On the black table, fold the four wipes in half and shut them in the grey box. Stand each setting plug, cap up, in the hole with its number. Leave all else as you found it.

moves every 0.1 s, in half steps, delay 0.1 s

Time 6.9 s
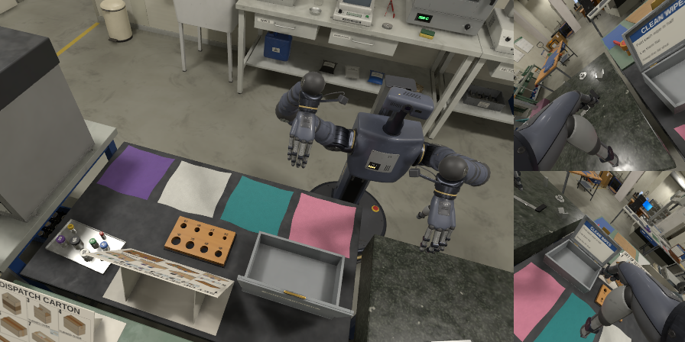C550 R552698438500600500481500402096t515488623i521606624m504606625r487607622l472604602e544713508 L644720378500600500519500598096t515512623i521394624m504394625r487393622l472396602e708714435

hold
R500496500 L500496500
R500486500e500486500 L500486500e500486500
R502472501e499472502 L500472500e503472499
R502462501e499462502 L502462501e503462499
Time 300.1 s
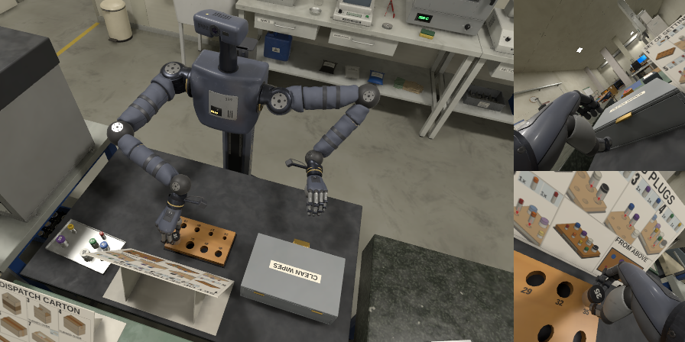C550 R440784402500600499455499411025t514525624i524566625m505563625r489543556l478542551e387722473 L567760420495569428504572569050t515485624i521421626m504421625r488420622l473418610e618689505

hold
R499520502
R499522502
R499526502
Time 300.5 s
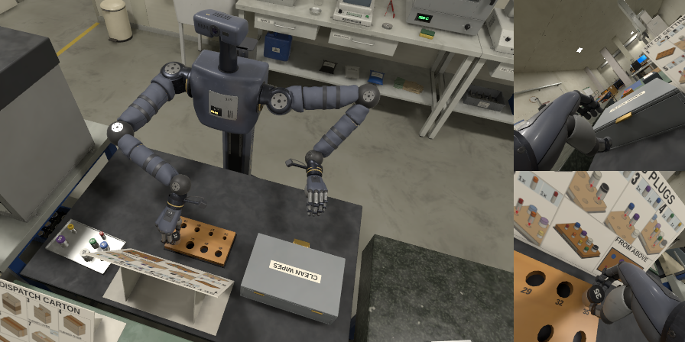C550 R440784402500600499455499411025t514524624i525566625m505563625r489543556l478542551e387722473 L567760420495569428504572569050t515485624i521421626m504421625r488420622l473418610e617689505

R499526502
R500524500
Rt506529491m501491497
hold
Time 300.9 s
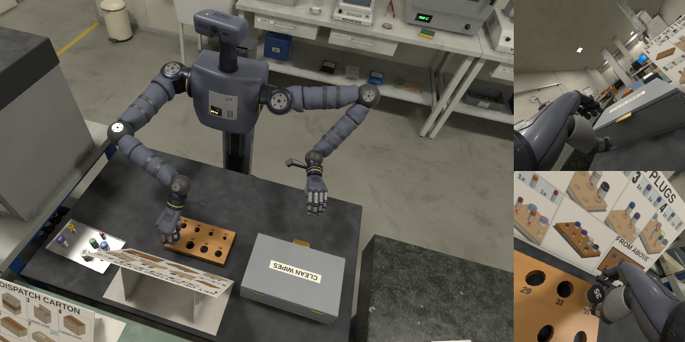C550 R440785402500600499455499411025t514524624i525566625m505562624r489543556l478542551e387722473 L567760420495569428504572569050t515485624i521421626m504421625r488420622l473418610e617689505

hold
hold
hold
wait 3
R498514503
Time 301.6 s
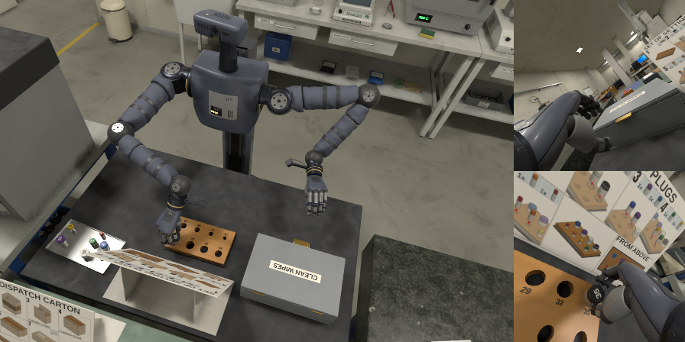C550 R440785401500600499455499411025t514524624i525566625m506563625r489543556l478542551e387722473 L567760420495569428504572569050t515485624i521421626m504421625r488420622l473418610e617689505

R500508504
R500504504
R498500503i495479493 L498500499
hold
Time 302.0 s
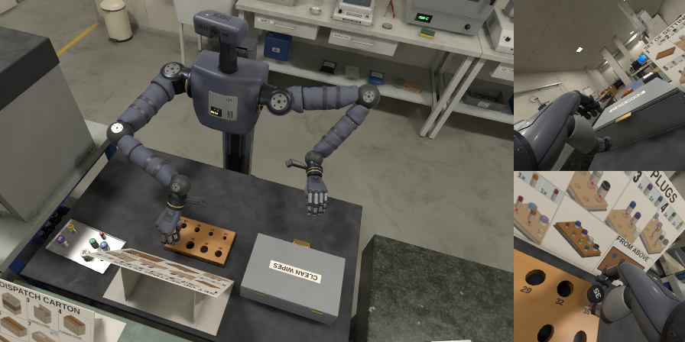C550 R439785402500600500455500411025t515525624i526566625m506563625r489543556l478542551e387722473 L567760419495569428504572569050t515485624i521421626m504421625r488420622l473418610e617689505

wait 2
R498504503t503514497i498489497m500495498
Rt499500500i501500500m500499500
Rt500499500i500501500m500502500
Rt500498500i500502500m500503500
R499502502t500496500i499503500m500504500
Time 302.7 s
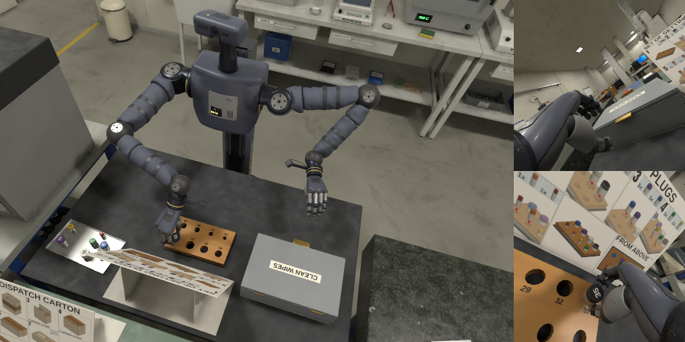C550 R439785402500600500455500411029t515523625i525569626m506565626r489543556l478542551e387722473 L567760419495569428504572569050t515485624i521421626m504421625r488420622l473418610e618690505

Rt500493500i499506500m500510500r500499502l500499501
R500500500i499508499m500510500r501497504l501497503
Ri499505499r500499503l500499504
Rt500499500i500501500r500497504l500499503
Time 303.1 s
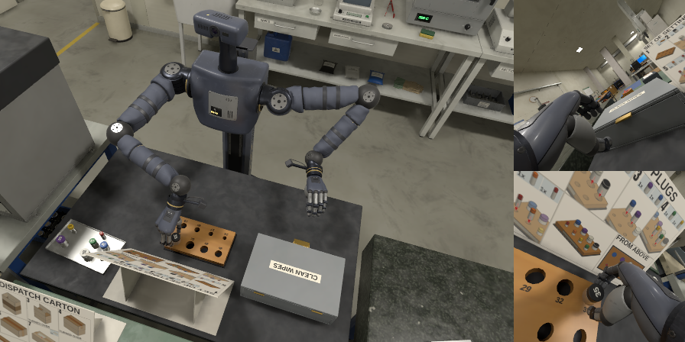C550 R439785402500600500455500411044t515517625i524577626m506575625r490541559l478540553e387722474 L567760419495569428504572569050t515485624i521421626m504421625r488420622l473418610e617690505

Ri500499500r500498504l500501504 L502500501
Rl501499504
Rr500500502l501499504
Rr500500502
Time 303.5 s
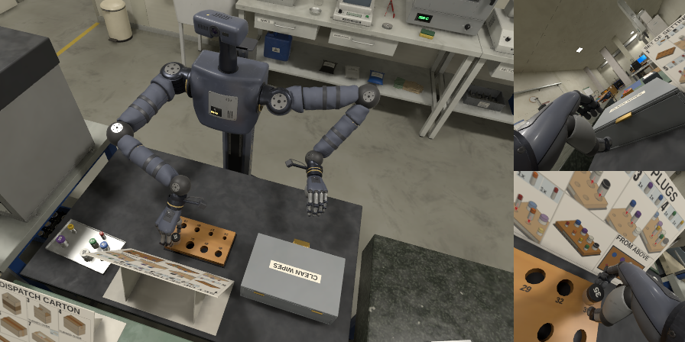C550 R439785402500600500455500411045t514517625i524576625m506576625r490539563l478540558e387722473 L567760419495569428504572569050t515485624i521421626m504421625r488420622l473418610e617689505

hold
Rr500501501
Rt501501500r500501501
hold
R500500500t500505500i500495500m500495500
R501502498t500505500
R502502497t500505500i500495500m500495500
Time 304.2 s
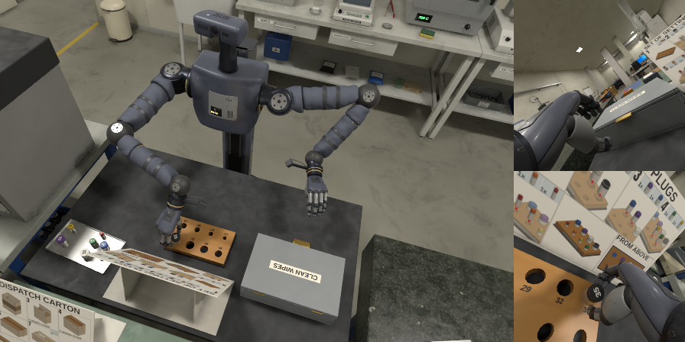C550 R439785402500600500455500411040t515519625i524574625m506574625r490540566l479539560e387722473 L567760419495569428504572569050t515485624i521421626m504421625r488420622l473418610e617689505

Rt500505500i500495500m500495500
Rt500504500i500495500m500495500
Rt500499500i500495500m500495500
Ri499500500m500495500
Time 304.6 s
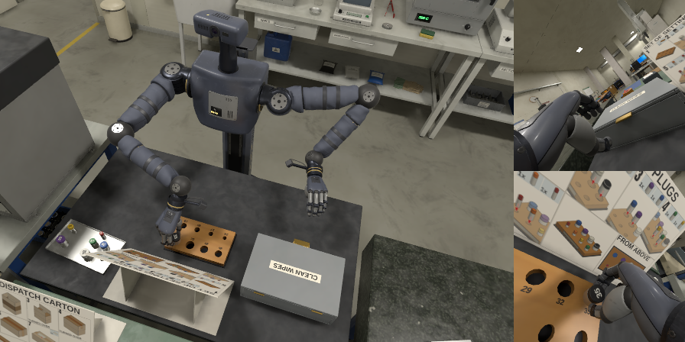C550 R440785402500600500455500411031t515523625i524569626m506568625r490540566l479539560e387722473 L567760419495569428504572569050t515485624i521421626m504421625r488420622l473418610e617689505

Rm500495500
Rm500494500
Rt501508499i500495499m500497499
Rt501516497i500491498m500494497r500500498l500500498
Rt502523494i499488497m500491495r500500497l501500497
Rt502525493i499487497m499489495
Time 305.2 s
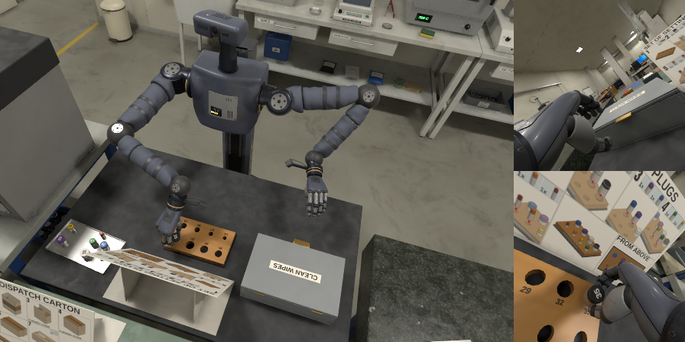C550 R439785402500600500455500411028t515523625i524568625m506564626r490540565l478539559e387722473 L567760419495569428504572569050t515485624i521421626m504421625r488420622l473418610e617689505

Ri498486497m499488495r500500497l501501497
Ri498486496r500500497
R501504503t503524493l500500498
R500508504r500500497l500500498
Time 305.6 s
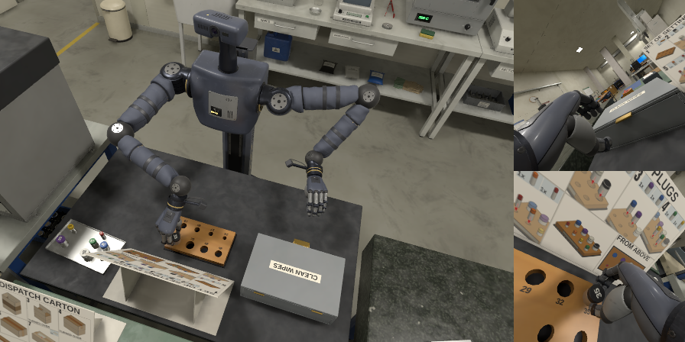C550 R439785402500600500455500411026t515524624i524567626m506563625r490540561l479540555e387722473 L567760419495569428504572569050t515485624i521421626m504421625r488420622l473418610e617689505

R500510504t503526492i498486496l500500498
R500514504t503529490i498484495m500487494r500501497l500501498
R499518502t504532488i497482494m500485493l500501498
R499518502t504533488i497481494
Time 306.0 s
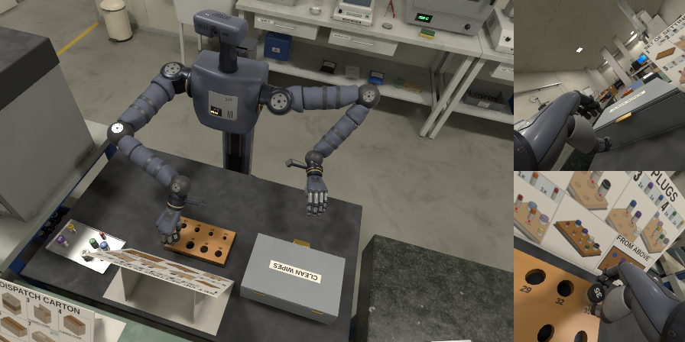C550 R439786402500600499455499411025t515525624i524567626m506563625r490540558l479540553e387722473 L567760420495569428504572569050t515485624i521421626m504421625r488420622l473418610e617689505

R501518503r500501499l500501499
Rl500501499
hold
Rr499502499
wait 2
R501520503
R502522501
R502524501
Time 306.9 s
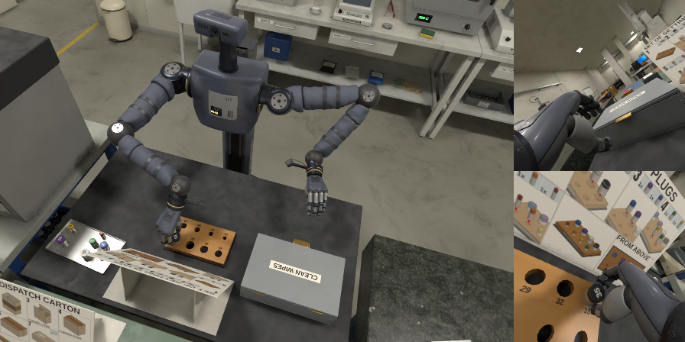C550 R439786402500600499455499411025t515525624i524567626m506563625r490543556l478542551e387723473 L567760420495569428504572569050t515485624i521421626m504421625r488420622l473418610e617689505

R502526501
R502526501
R502526501
hold
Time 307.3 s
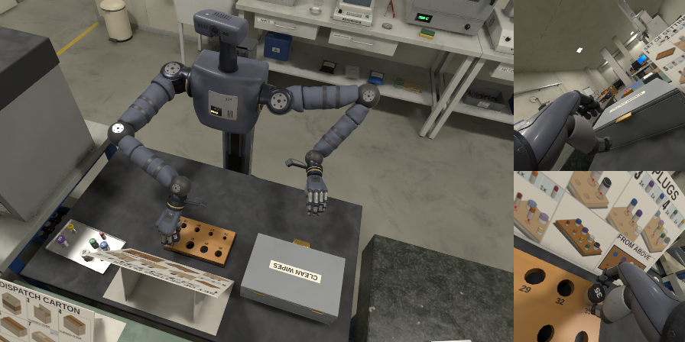C550 R439787402500600499455499411025t514525624i524567625m506563625r490543556l478542551e387723473 L567760420495569428504572569050t515485624i521421626m504421625r488420622l473418610e617689505

hold
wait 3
R502520501
R502522501
R502524501
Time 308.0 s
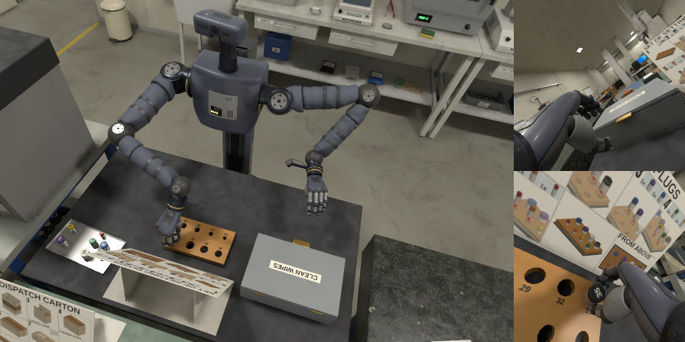C550 R439787402500600499455499411025t514525624i524567625m506563625r490543556l478542551e387723473 L567760420495569428504572569050t515485624i521421626m504421625r488420622l473418610e617689505

R502524501
R502524501
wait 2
R502524501
R502526501
R502528501
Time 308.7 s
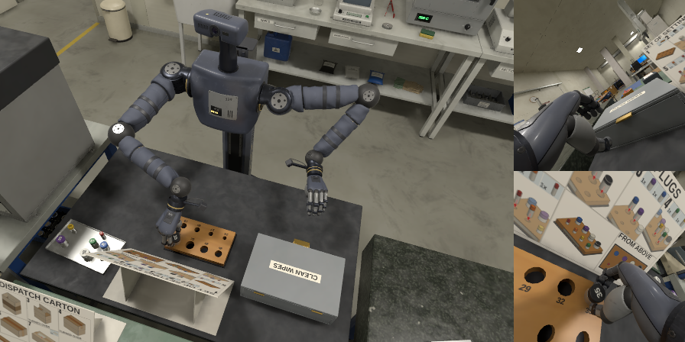C550 R439788402500600499455499411025t514525624i524567625m506563625r490543556l478542551e387724473 L567760420495569428504572569050t515485624i521421626m504421625r488420622l473418610e617689505

hold
R502528501
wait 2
R501530503
hold
R502530504
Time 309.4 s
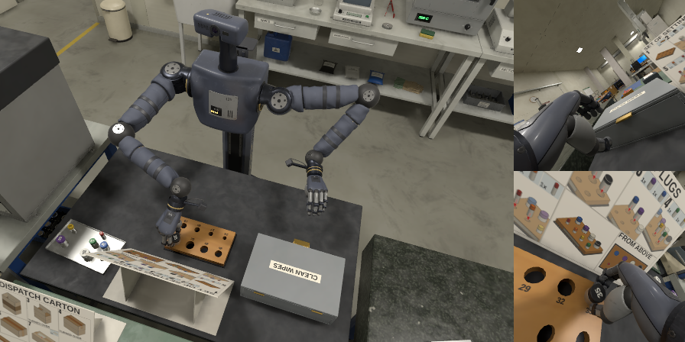C550 R439788402500600498455499411025t513525624i524567625m506562625r490543556l478542551e387724474 L567760420495569428504572569050t515485624i521421626m504421625r488420622l473418610e617689505

R502530504
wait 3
R502522501
R502514501
R502506501
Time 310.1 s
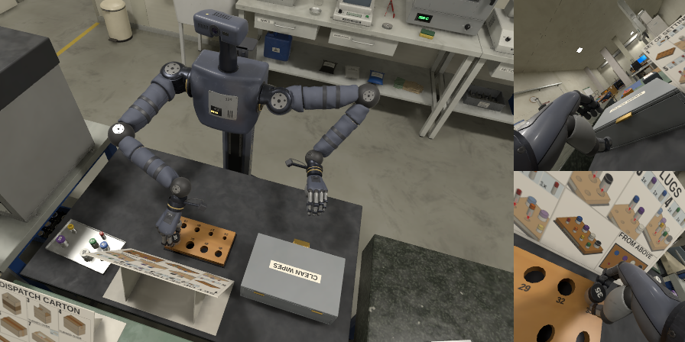C550 R439788402500600499455499411025t513525624i524567625m506562625r490543556l478542551e387724474 L567760420495569428504572569050t515485624i521421626m504421625r488420622l473418610e617689505

R502498501
R502494501
R500492500 L498500499
R502490501
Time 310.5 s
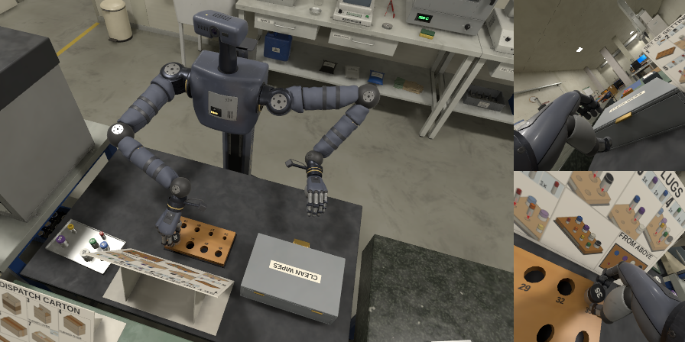C550 R439788402500600500455500411025t514525624i524567626m506562625r490543556l478542551e387723473 L567760419495570428504572569050t515485624i521421626m504421625r488420622l473418610e617689505

Rt504530489i498483495m499487494
Rt503525492i498485496m500489495
Rt504529490i497484495m500487494
Rt504531488i497482493m500486493 L501500503
